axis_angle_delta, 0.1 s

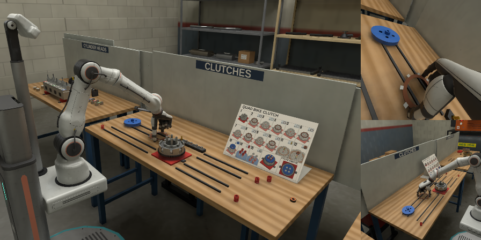R 638 64 19, 0 1 -100, 85 52 0, 77, tips 21 -1 176, 21 133 178, 9 62 95, -14 57 85, -30 57 77. Base. Camera -361 -1243 755, 62 69 -36, 75 -66 2

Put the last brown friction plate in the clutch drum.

position: 0.0 0.0 0.9; rotation: 0.49 -0.86 0.14 0.2; gripper: 6.2; thumb: 0.0 1.1 0.1; index: 0.0 -0.8 0.1; middle: 0.0 0.0 -0.4; ring: 0.0 0.1 -0.4; little: 0.0 0.1 -0.3
base: 0.0 0.0 0.0
